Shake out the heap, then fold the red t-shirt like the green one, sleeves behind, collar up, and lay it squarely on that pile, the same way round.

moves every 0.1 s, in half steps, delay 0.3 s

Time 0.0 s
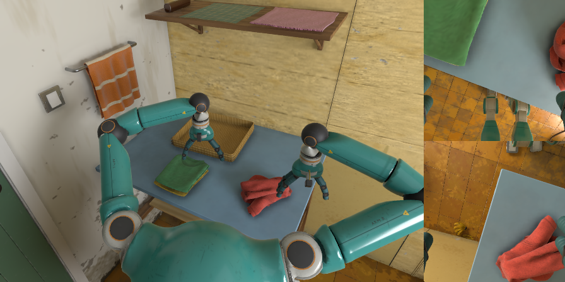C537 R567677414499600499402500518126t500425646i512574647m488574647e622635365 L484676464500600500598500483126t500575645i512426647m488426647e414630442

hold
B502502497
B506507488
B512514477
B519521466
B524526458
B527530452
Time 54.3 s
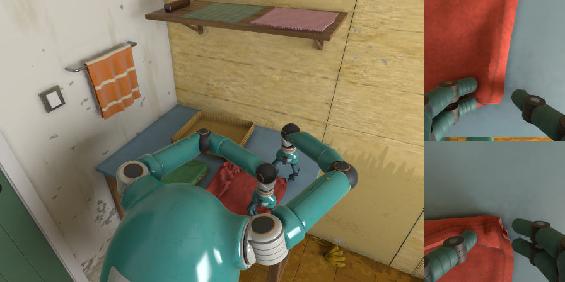C537 R572726483500600500591499458036t500473646i512526647m488526647e594659412 L540726428500600499585500447036t500527646i512474647m488474647e485670480

R500504500 L500504500
R500504500 L500504500
R500504500t500502500i500498500m500498500 L500506500t500498499i500502499m500502499
R500504500t500506498i500495499m500495499 Lt500494498i500504499m500505499
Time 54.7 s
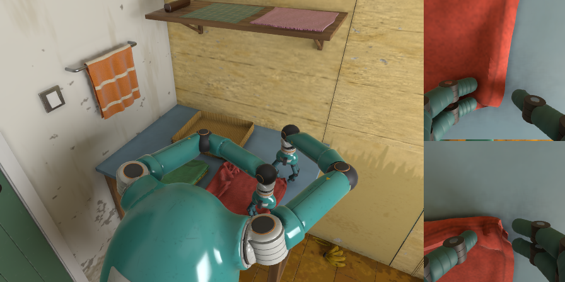C537 R572727483500600500591499458036t500473646i512526647m488526647e594659412 L540727428500600499585500447036t500527646i512474647m488474647e485670480

R500504500t500501500i500499500m500499500 L500504500t500498500i500501500m500502500
Rt500510497i500493498m500493498 Lt500488497i500509498m500509498
R500502500t500500501i500499500m500499500 Lt500500501i500500501m500500501
R500504500t500505499i500496499m500495499 L500502500t500493498i500506499m500506499
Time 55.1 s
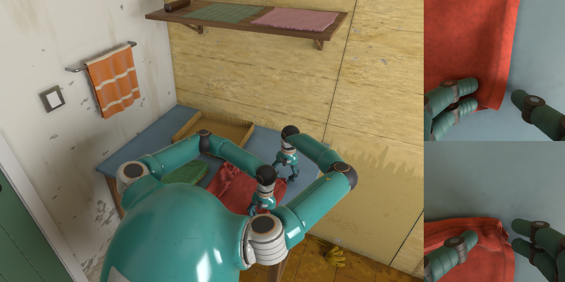C537 R572728483500600500591499458030t500476645i512524646m488523646e594660412 L540728428500600499585500447030t500523645i512476646m488476646e485671480

R500506500t500498501i500501501m500501501 L500504500t500486495i500512497m500512497
Rt500505499i500497500m500497500 Lt500479491i500517494m500517494
R500504500t500513495i500490497m500491497 Lt500485494i500513496m500513496
R500504500t500519492i500485495m500485495 L500502500t500496499i500505499m500505499
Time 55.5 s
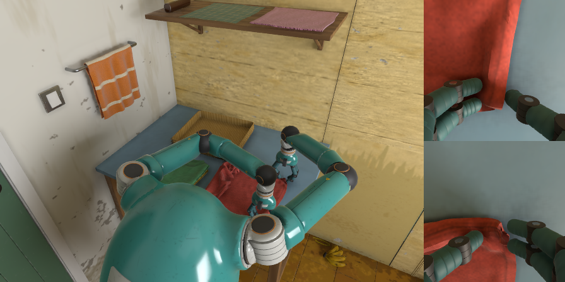C537 R572728483500600500591499458024t500480645i512521646m488520646e594660412 L540728428500600499585500447022t500519644i512480646m488480646e485671480

R500506500t500513495i500489497m500489497 L500502500t500503503i500500502m500500502
Rt500503500i500497500m500496500 L500504500t500505504i500498502m500498502
R500504500t500496504i500502502m500502502 L500506500t500506504i500497502m500497502
R500504500t500494504i500503502m500503502 Lm500497502
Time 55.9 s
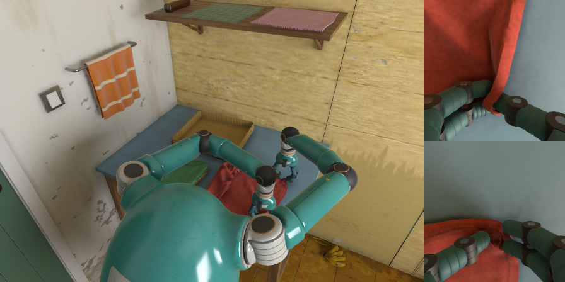C537 R572729483501600500591499458001t500493639i512511643m488511643e594661412 L539729428500600499585500447000t500505639i512491643m488491643e485671480

R500506500t500495503i500503502 Lt500503502m500496503
R500506500t500496502m500502501 Lt500502502i500497502
R501504502t500497502i500502501m500502501 Lt500502501
R501504502i500502501
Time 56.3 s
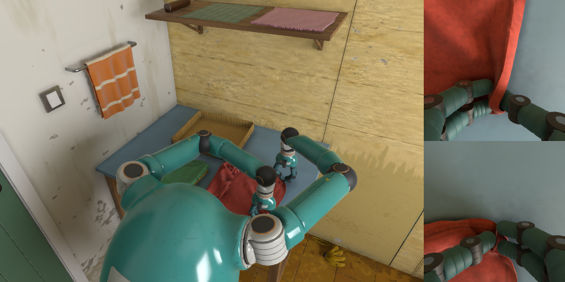C537 R572730483501600500591499458003t500491642i512511644m488511644e594661412 L540729428500600499585499447003t500511643i512490644m488491643e485671480

R500504500t500498501m500502501 L500504500
hold
R500506500
Rt500497501
Rm500502501 Li500497501m500496502
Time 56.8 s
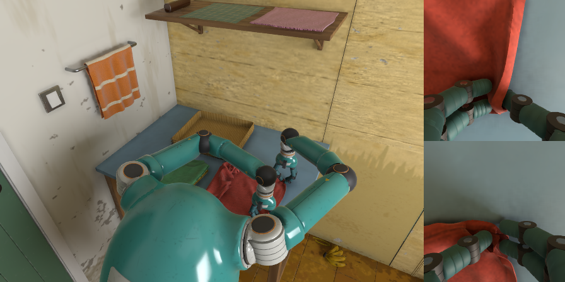C537 R572731483501600500591499458007t500489644i512514646m488512645e594661412 L540729428500600499585499447006t500513645i512489645m488491644e485671480

R500504500t500495501i500502500m500503501 Lt500502501i500496501m500494502
Rt500493502i500504501m500505502 L498504501t500505501i500494501m500492502
Rt500492502i500504501m500506502 Lt500506501i500493501m500491502
Rt500492502i500504501m500507502 Li500493501m500491502
Rt500493502m500507502 Li500494501m500491502
Rt500493502m500507502 Li500494502m500491503
Rt500493502i500502500m500507501 Lm500491503
Rt500499501i500499500m500501501 Lt500498499i500498501m500496502
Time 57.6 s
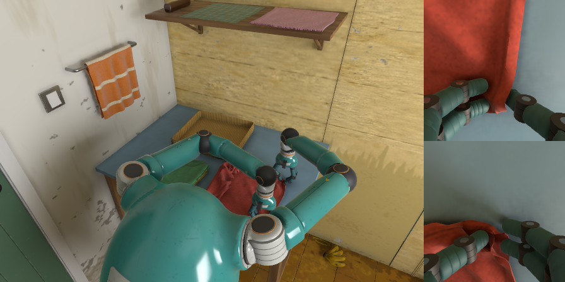C537 R572731483500600500591499458015t500484644i512517646m488514646e594661412 L540728428500600499585499447016t500519646i512484646m488486645e485671480

Rt500506498i500494498m500496499 Lt500492497i500504499m500502500
R502504499t500513495i500488496m500490497 L499504503t500498499i500501500m500498501
R502504499500500500500t500517493i500486495m500486495 Lt500492497i500506498m500503499
Rt500519490i500484493m500484493 Lt500502501i500500501m500498501
R500502500t500513494i500489496m500488496 Lt500489496i500509497m500507498
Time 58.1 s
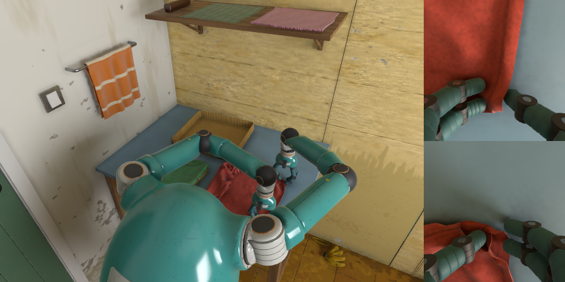C537 R572731483500600500591500458013t500485644i512516646m488514646e594661412 L539728428500600499585500447014t500515644i512483646m488485645e485671480

R500504500t500506498i500495499m500493498 Lt500480490i500517493m500516494
Rt500500501i500501501m500497500 L500504500t500474485i500521490m500521491
R500504500t500497503i500503502m500499501 Lt500482490i500515493m500515494
R500506500t500496503i500504502m500501501 L500502500t500489495i500510496m500509497
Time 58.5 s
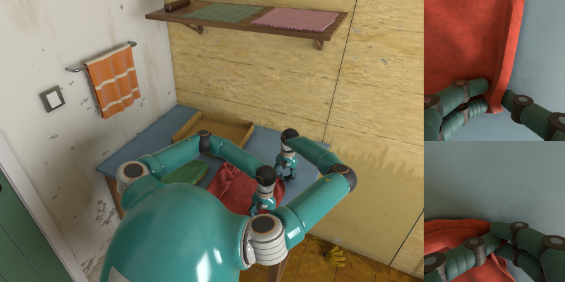C537 R572731483500600500591500458000t500497639i512503642m488506643e594662412 L539728428500600499585500447005t500510643i512488645m488488644e485671480

Rt500495504m500502502 Lt500495498i500506498m500505499
R500506500t500495503i500503502 L500504500t500499500i500503500m500502500
Rt500495503i500503502m500503502 Lt500501502i500501501m500500501
R500506500 Lt500503502i500500501m500498501
Lt500500501i500502500m500501501
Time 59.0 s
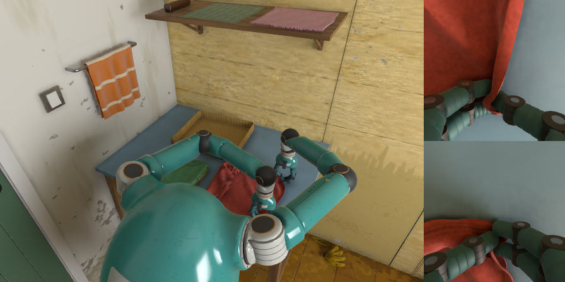C537 R572731483500600500591500458000t500495642i512507644m488506644e594662412 L539729428500600499585500447000t500504641i512492644m488492643e485671480

R500506500t500495502i500502501m500504502 Lm500500501
Rt500495502 Lt500494498i500504499m500503500
R500504500t500494503i500502501m500505502 Lt500487494i500510496m500509497
Rt500500502i500498501m500499502 Lt500480488i500516492m500515493
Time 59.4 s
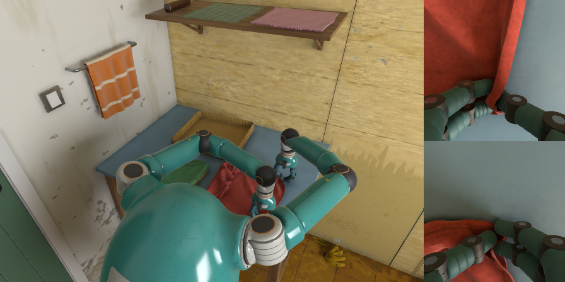C537 R572731483500600500591500458000t500492643i512509646m488506645e594662412 L539729428500600499585500447000t500506643i512492645m488493644e485671480

Ri500497501 Lt500475484i500521489m500520490
Rt500501502 Lt500475483i500521489m500520490
Rt500503501i500495500m500496501
Rt500504501i500495500 Li500521489m500520490
R502506499t500505500i500495500m500495500
Rt500504499i500497499m500496499
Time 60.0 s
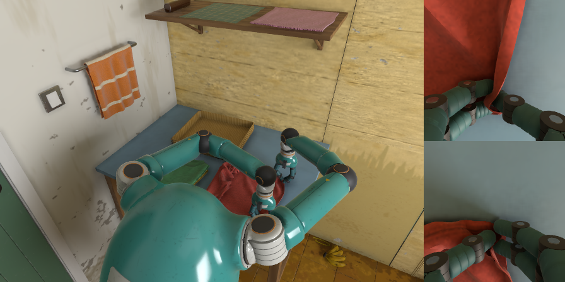C537 R572730483500600500591500458000t500493645i512507647m488506646e594661412 L539729428500600500585500447000t500504642i512493644m488494644e485671480

R502506499t500517490i500487493m500485493
Rt500529481i500478487m500476486
Rt500533476i500474484m500472483
Rt500530478i500477486
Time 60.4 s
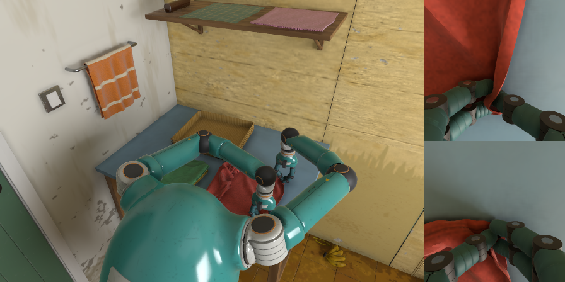C537 R572730483500600500591500458000t500495646i512502646m488504647e594661412 L539729428500600499585500447000t500504642i512493644m488494644e485671480

Rm500476485 L502502499
Rt500527480
R500502500
L500504500
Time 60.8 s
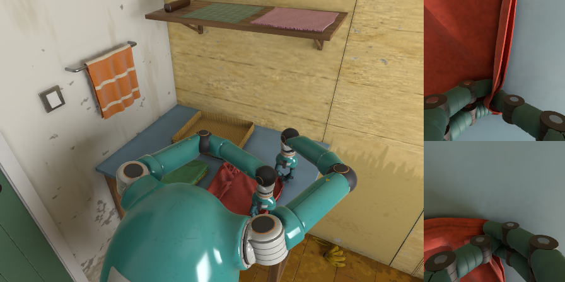C537 R572731483500600500591500458000t500500643i512497644m488500645e594661412 L539729428500600499585500447000t500504642i512493644m488494644e485671480

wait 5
R500496500
R500492500501500502500
R500486500
R502482499502500504500m500477486
R502480499t500518488i500489493m500484491
R502482499503500503500t500504497i500501499m500496497
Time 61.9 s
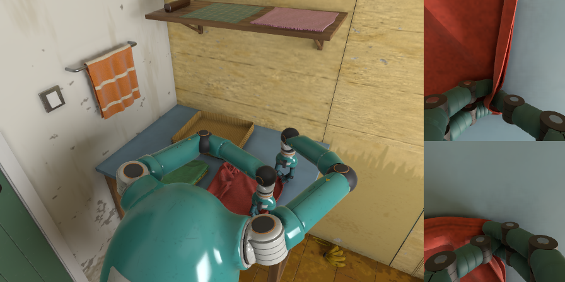C537 R572730483500600500591500458000t500501643i512497644m488500645e594661412 L539729428500600499585500447000t500504642i512493644m488494644e485671480

R500484500504500505500t500485502i500517503m500512501
R502486499503500507500t500491502i500509502m500507501
R503488497503500507500t500480503i500515503m500517502
R504490494503500507500t500482505i500510503m500515503
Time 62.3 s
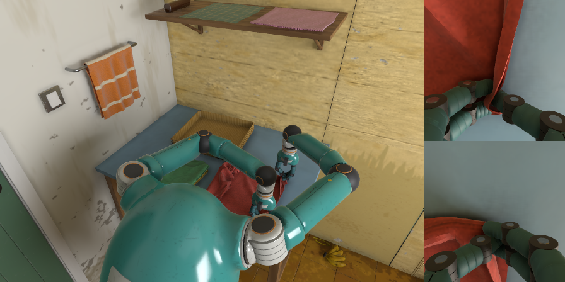C537 R572725483497600502591503458000t500501643i512499644m488500645e595659410 L539729428500600499585500447000t500504642i512493644m488494644e485671480

R501492493503500507500t500472504i500518503m500524502
R503494492505500507500t500491502i500507501m500508501
R502496495504498505500t500492500i500512501m500509500
R502498495502500504500t500495499i500513500m500507500
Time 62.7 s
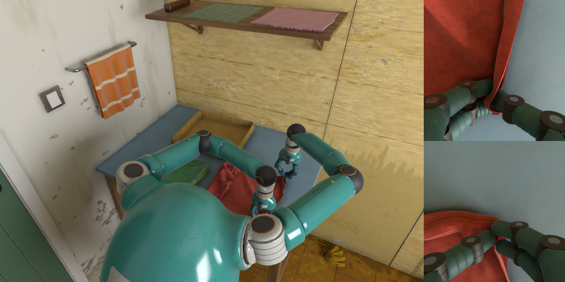C537 R572723482492600505590509458011t500484645i512510646m488514646e597659407 L539729428500600499585500447000t500504642i512493644m488494644e485671480

Rt500495499i500511500m500506500
R500500500501500502500
hold
hold
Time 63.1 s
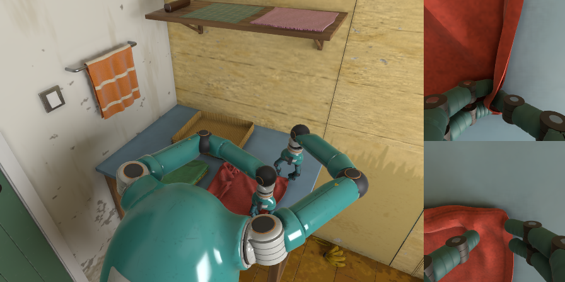C537 R573722481488599507590513458034t500473646i512523647m488525647e599659404 L539729428500600499585500447000t500504642i512493644m488494644e485671480

R505510498500494500500
R507520495500488500500
R505526496501490497500
R502526499501494497500
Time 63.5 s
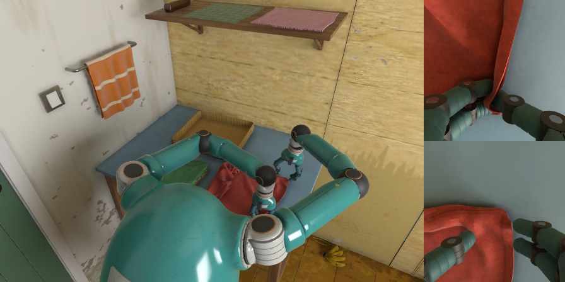C537 R573722481488599507590514459039t500471645i512527647m488527647e599660404 L539729428500600499585500447000t500504642i512493644m488494644e485671480

R498516501500498500500
hold
R500500500
hold
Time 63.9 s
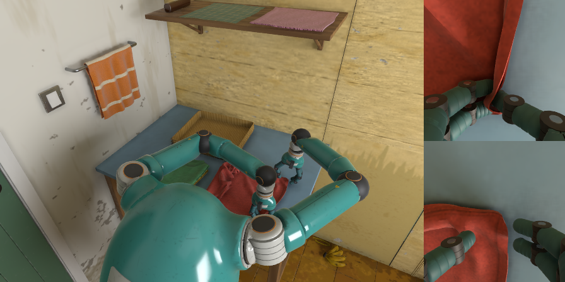C537 R574727480488599507593513465039t500471645i512528647m488527647e599662404 L539729428500600499585500447000t500504642i512493644m488494644e485671480

hold
R500502500
R500504500
R500506500
R500506500
R500504500
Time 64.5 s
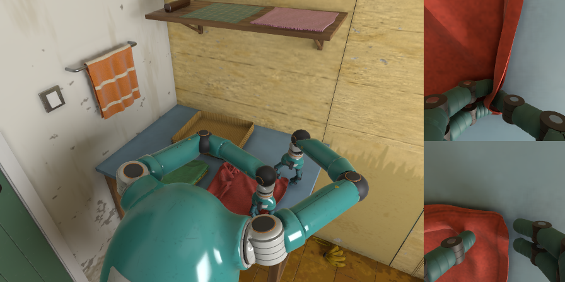C537 R574728480488599507593514465039t500471645i512528647m488527647e599662404 L539729428500600499585500447000t500504642i512493644m488494644e485671480

R501504502
R499504503
R498506501m500499500
Rt500506499i500495499m500495499
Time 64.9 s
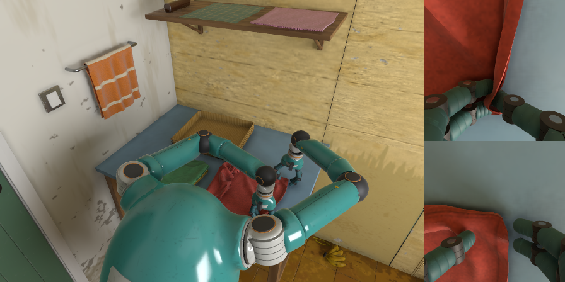C537 R573729480488599507593514465039t500471645i512528647m488527647e599663404 L539729428500600499585500447000t500504642i512493644m488494644e485671480

R500504500t500502500i500498500m500498500
R500504500t500508499i500494499m500494499
R500504500t500516495i500487497m500487497
R500506500t500525489i500480493m500479493
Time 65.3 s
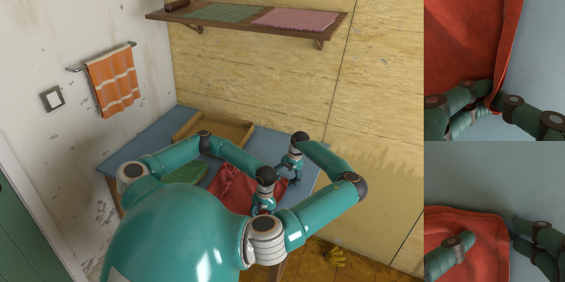C537 R573730481488599507593514465035t500473645i512526646m488525646e599663404 L539729428500600499585500447000t500504642i512493644m488494644e485671480

Rt500520491i500483494m500482494
Rt500508498i500492498m500492498
R500502500t500497504i500500502m500500502
R500504500t500495505i500502503m500502502
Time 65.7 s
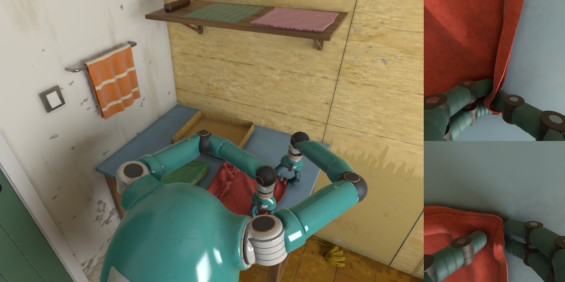C537 R573731481488599507593514465002t500492639i512511642m488511642e599664404 L539729428500600499585500447000t500504642i512493644m488494644e485671480

R500504500t500494504i500503502m500502502
R500504500t500496503i500502502
R501506502t500497502i500502502m500502502
Rt500497502i500502502m500503502
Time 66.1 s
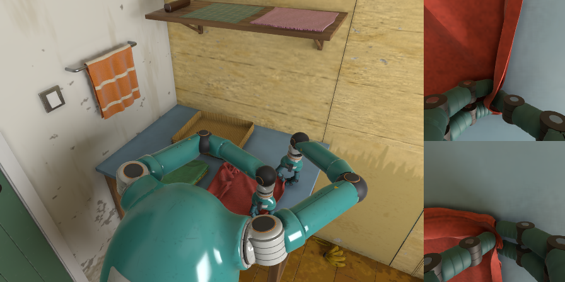C537 R573731481488599507593514465002t500491642i512510644m488510644e599664405 L539729428500600499585500447000t500504642i512493644m488494644e485671480

R500506500
R500506500t500496501i500505502m500505502
Rt500494501i500508502m500508502
R502504499t500492501i500510502m500511502
Rt500493501i500510502m500511502
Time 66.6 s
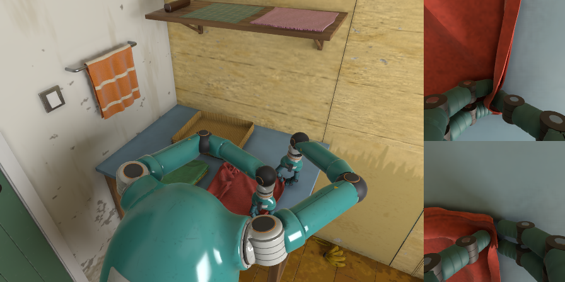C537 R573731481488599507593514465008t500486645i512511645m488510644e599664405 L539729428500600499585500447000t500504642i512493644m488494644e485671480

Ri500511501m500511502
Rt500498500i500510502m500511503
Ri500510502m500511503
Rt500501500i500505502m500506503
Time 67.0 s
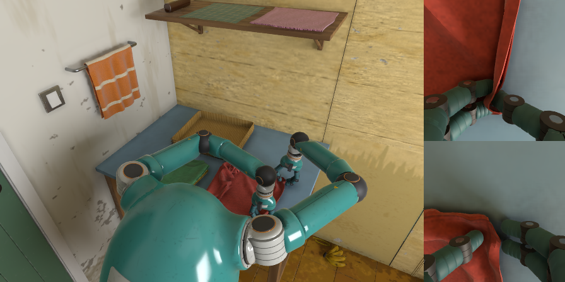C537 R573731481488599507593514465021t500478646i512516645m488516645e599664405 L539729428500600499585500447000t500504642i512493644m488494644e485671480

Rt500508498i500497500m500498500
R504506498t500516494i500490497m500491497
Rt500522490i500484495m500486495
Rt500519491i500484495m500485495
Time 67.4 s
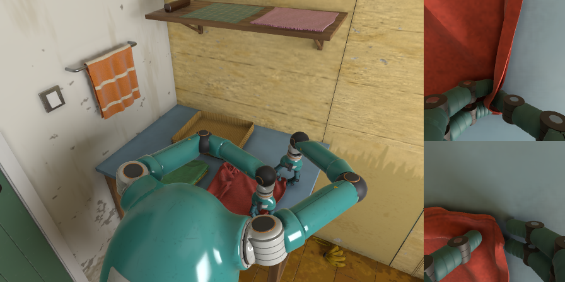C537 R573730481488599507593514465022t500479645i512519646m488517645e599664405 L539729428500600499585500447000t500504642i512493644m488494644e485671480

Rt500511495
R500502500t500504499i500495499m500495499
R500504500t500501502i500499501m500498501
R500506500t500498502i500501501m500500501
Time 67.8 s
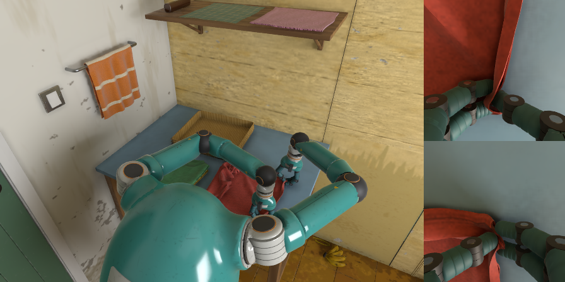C537 R573731481488599507593513465000t500495639i512508643m488508643e599664405 L539729428500600499585500447000t500504642i512493644m488494644e485671480

Rt500497503i500502502m500501502
Rt500497502
Rt500497502i500503502m500502502
Rt500495502i500504502m500505502
R500506500t500500501i500501501m500502502
Rt500506498i500497499m500498500
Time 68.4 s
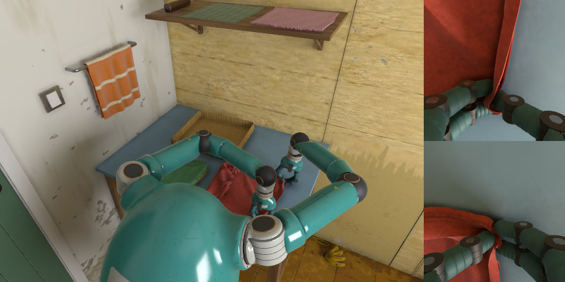C537 R573731481488599507593514465000t500491643i512509645m488508644e599664405 L539729428500600499585500447000t500504642i512493644m488494644e485671480

Rt500516492i500489495m500490496
R500504500t500525485i500481491m500482491
R500504500t500526483i500480489m500480490
hold
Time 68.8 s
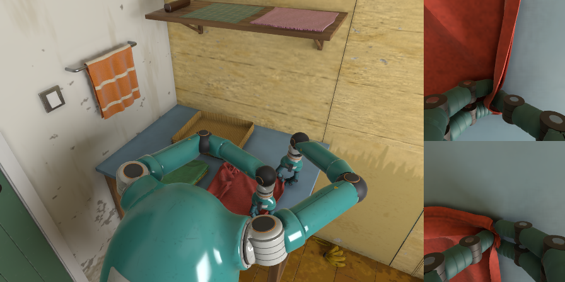C537 R573731481488599507593514465000t500493643i512508644m488507644e599664405 L539729428500600499585500447000t500504642i512493644m488494644e485671480

Ri500481490
R500504500
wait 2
R499488503 L498488501
R495468504499504498500 L496468502
R490438507498506496500 L493442503502498499500
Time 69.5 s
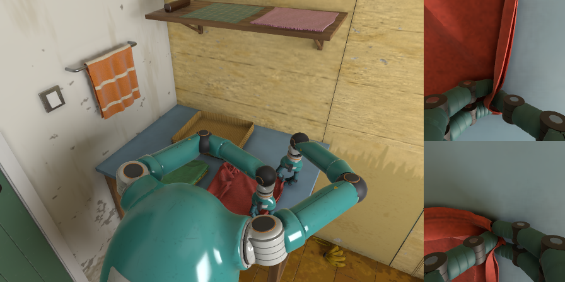C537 R573731481488599507593514465000t500495642i512506644m488506644e599664405 L539729428500600499585500447000t500504642i512493644m488494644e485671480

R484418509496506495500 L491424504
R482408510497506497500 L489412505500498500500
R482406510499506498500 L485408506500498500500
R482402510502506499500i500481490 L485406506502498499500
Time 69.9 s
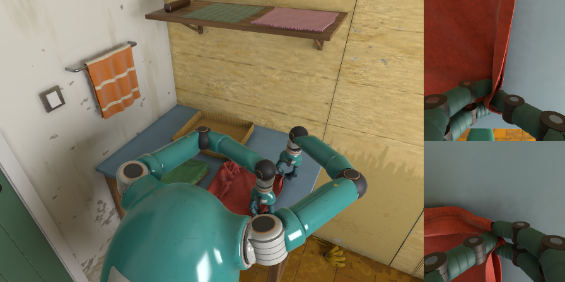C537 R571719482490599506592511461000t500495642i512506644m488506644e598658407 L538717429501600500585500448000t500504642i512493644m488494644e484665481

R481402511502506499500 L485406506503498497500e486430502
R480402509504506498500m500481490 L484406509503498497500
R480404509505506498500 L482406508503500497500e475422498
R480404509505506498500e477448508 L482406508502500495500e467414495
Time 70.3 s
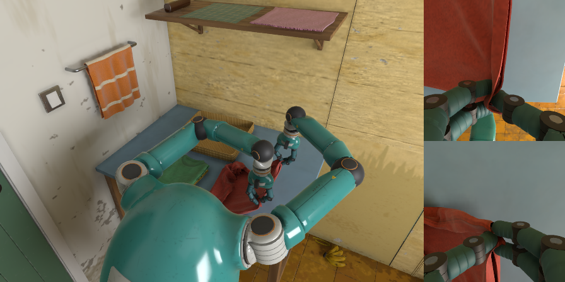C537 R567698484491599507590511457000t500495642i512506644m488506644e594649409 L535697430502600501586499449000t500504642i512493644m488494644e482652482

R480404509507504497500 L482404508501498493500e463418495
R480402509509504496500 L480404509503498492500e464432494
R477404508509504496500 L480404509503500492500
R477404508511504495500 L480404509504500489500
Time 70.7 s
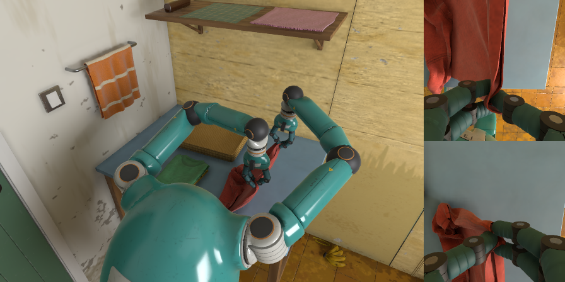C537 R563676487494599512588511454000t500495642i512506644m488506644e589638411 L531675432506600503586496450000t500504642i512493644m488494644e475634481

R477406508511504495500 L479404511504500489500
R477408508514502496500 L478408510504500489500
R479414507514502496500 L480414509504500489500
R485434505509502496500 L485434506503500492500i500521489
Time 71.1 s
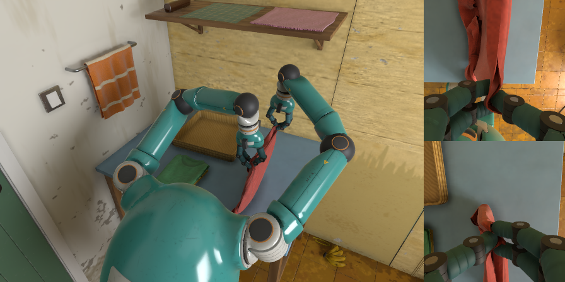C537 R558655488497598519587512452000t500495642i512506644m488506644e582628412 L526654434514599506586491450000t500504642i512493644m488494644e468623479

R489456505507500497500 L489456505502500495500
R495480502 L495478502
R500494500
hold
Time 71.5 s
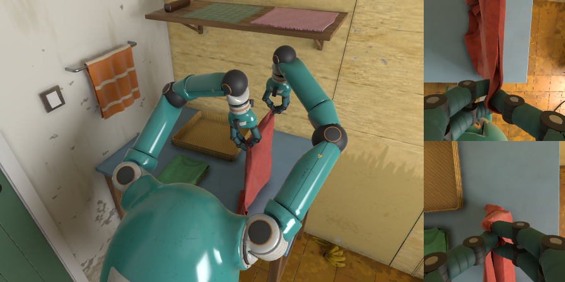C537 R554640490500596527587513452000t500495642i512506644m488506644e577621413 L522639435520598508585486449000t500504642i512493644m488494644e463616477

hold
L500500500
R500496500 L500496500
R499482498e497488499 L499484498502500499500e499486498
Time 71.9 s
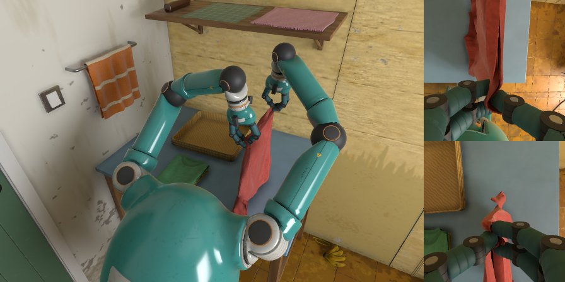C537 R554639490500596528587514453000t500495642i512506644m488506644e576621413 L522638435520598508585486449000t500504642i512493644m488494644e463616477

R497466497502500499500e496474500 L498470496e498474496
R497452497e493464499 L498456496501500497500e498464495
R499446498502500499500e487458501 L499448498e498458490
R497444499e486454497 L499446498502500499500e495454489
